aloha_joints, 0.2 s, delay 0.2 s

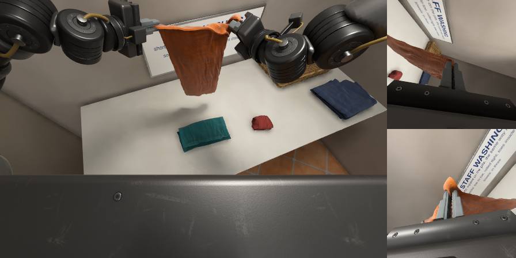R joints 128 26 -146 136 14 -68 172, 570 -123 568, 92 35 -18, 10 -65 -75, 5. L joints 78 43 -60 132 -55 -44 29, 572 109 574, 79 -54 -29, 24 -17 96, 3. Torso joints 942. Base. Head 0 63. Camera 109 -4 818, 46 0 -89, 0 -100 0
[1.369, 0.756, -1.046, 2.300, -0.964, -0.760, 0.514, 0.03, 2.242, 0.460, -2.556, 2.376, 0.248, -1.188, 3.007, 0.05, 0.942, 0.000, 0.000, 0.000, -0.001, 1.099]

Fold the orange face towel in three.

[1.354, 0.760, -1.038, 2.281, -0.943, -0.747, 0.478, 0.00, 2.246, 0.440, -2.570, 2.357, 0.237, -1.177, 3.041, 0.03, 0.942, -0.062, 0.003, -0.092, -0.002, 1.098]
